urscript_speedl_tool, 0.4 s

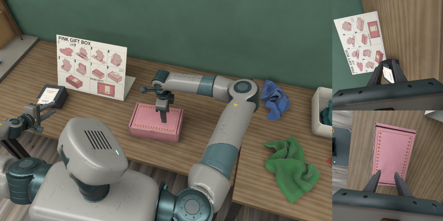R -36 1065 804, 2 100 7, 21 -7 98, 51. L -614 1090 884, 27 50 83, -17 87 -46, 34. Base. Camera 1972, -2 79 62, 100 3 0

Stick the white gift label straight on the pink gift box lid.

speedl(in_tool([-0.051, 0.083, 0.011, 0.22, -0.01, 0.00]), a=5) # right
rq_move(255) # right
speedl(in_tool([-0.115, 0.026, -0.015, 0.12, -0.17, -0.13]), a=5) # left
rq_move(187) # left
set_base([0.000, 0.000, 0.000])
